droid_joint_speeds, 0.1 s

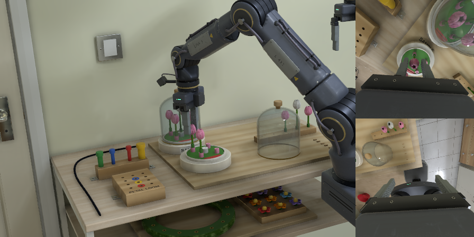R joints 92 -44 99 81 24 93 10, 377 -7 342, 0 0 -100, 0 -100 0, 110. L joints 25 30 -6 77 -16 64 20, 470 484 124, -1 0 -100, 69 -72 0, 34. Torso joints 537. Base. Camera -1097 894 673, 93 -22 -30, -25 -97 -7

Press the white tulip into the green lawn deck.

[0.00, 0.00, 0.00, 0.01, 0.00, 0.00, 0.00, 0.00, 0.00, -0.01, 0.00, -0.03, 0.00, 0.04, -0.02, 0.63, 0.001, 0.000, 0.000, 0.00]
